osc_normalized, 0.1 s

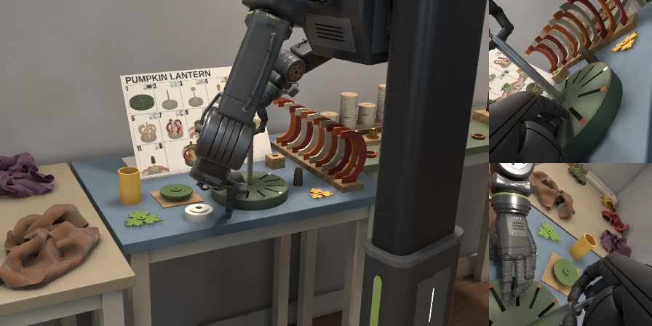R 405 -4 963, 0 0 -100, 45 89 0, 5, tips 11 27 89, 16 51 90, 5 38 53, -9 36 47, -18 35 43. L 349 92 825, 15 -25 -95, -48 83 -30, 81, tips 13 11 103, 18 -90 104, 3 -90 105, -11 -90 102, -24 -88 86. Base. Camera -771 1034 1472, 71 -61 -35, -65 -76 1

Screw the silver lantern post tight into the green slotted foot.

[0.000, 0.000, 0.000, 0.002, 0.004, -0.022, 1.00, 0.009, 0.006, -0.006, 0.000, 0.000, 0.000, 0.000, 0.000, 0.000, 0.000, 0.000, 0.000, 0.000, 0.000, 0.000, 0.000, 0.000, 0.000, 0.000, 0.000, 0.000, -0.81, 0.000, 0.000, 0.000, 0.000, 0.000, 0.000, 0.004, 0.011, -0.006, 0.000, 0.000, 0.000, 0.000, 0.000, 0.000, 0.000, 0.000, 0.000]
